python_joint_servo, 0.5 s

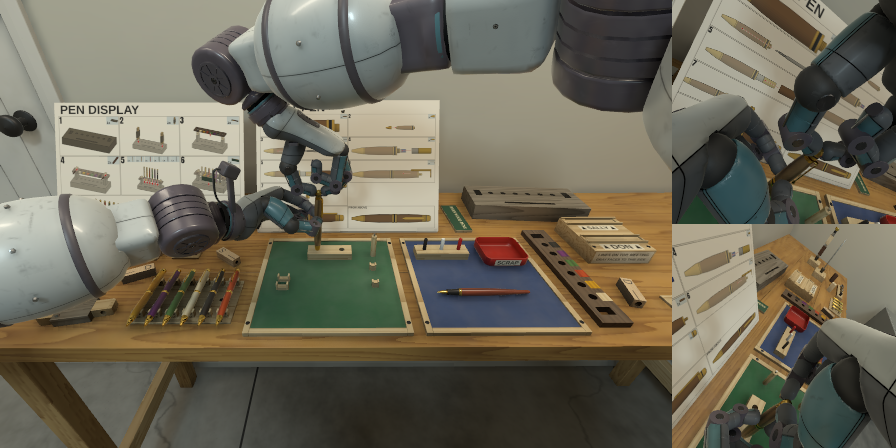R joints 149 5 -111 75 99 -111 148, 803 33 140, 0 0 -100, 4 -100 0, 0, tips 25 44 133, 27 70 136, 9 56 78. L joints 112 54 -83 111 52 -25 111, 809 31 83, 8 -90 -42, -99 -13 9, 0, tips 25 -43 133, 27 -71 136, 9 -55 79. Torso joints 275. Base. Head 0 32. Camera 268 0 419, 85 0 -53, 0 -100 0
right.servo_j([2.603, 0.095, -1.943, 1.305, 1.720, -1.945, 2.586])
right.gripper.move(0.000)
right.move_thumb(0.025, 0.044, 0.133)
right.move_index(0.027, 0.070, 0.136)
right.move_middle(0.009, 0.056, 0.078)
left.servo_j([1.960, 0.936, -1.454, 1.940, 0.899, -0.439, 1.932])
left.gripper.move(0.000)
left.move_thumb(0.025, -0.043, 0.133)
left.move_index(0.027, -0.071, 0.136)
left.move_middle(0.009, -0.055, 0.079)
torso.move(0.275)
base.move(0.000, 0.000, 0.000)
head.move(0.003, 0.564)

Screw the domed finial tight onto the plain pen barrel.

right.servo_j([2.603, 0.094, -1.944, 1.305, 1.720, -1.945, 2.585])
right.gripper.move(0.012)
right.move_thumb(0.024, 0.035, 0.133)
right.move_index(0.026, 0.080, 0.136)
right.move_middle(0.009, 0.055, 0.084)
left.servo_j([1.964, 0.937, -1.457, 1.940, 0.906, -0.442, 1.930])
left.move_thumb(0.030, -0.062, 0.125)
left.move_index(0.032, -0.048, 0.119)
left.move_middle(0.009, -0.056, 0.079)
head.move(0.003, 0.565)
